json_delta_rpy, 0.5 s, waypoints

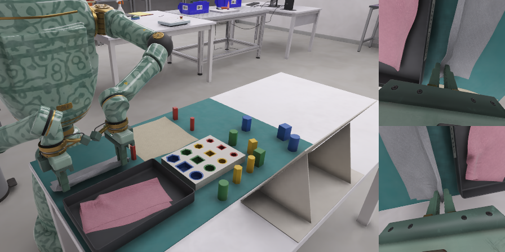R 477 -147 799, 3 0 -100, 100 -2 3, 11. L 481 46 800, 3 0 -100, -100 1 -3, 11. Base. Camera 1198 -311 1367, -64 59 -49, 67 74 1

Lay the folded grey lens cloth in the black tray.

{"right": {"position": {"x": 22.6, "y": -1.2, "z": 84.3}, "rotation": {"roll": -0.2, "pitch": -7.1, "yaw": 0.0}, "grip": 0.05}, "left": {"position": {"x": 22.3, "y": -1.4, "z": 84.9}, "rotation": {"roll": 0.1, "pitch": -7.0, "yaw": 0.1}, "grip": 0.05}, "base": {"forward": 0.0, "left": -0.2, "turn_left": 0.0}}
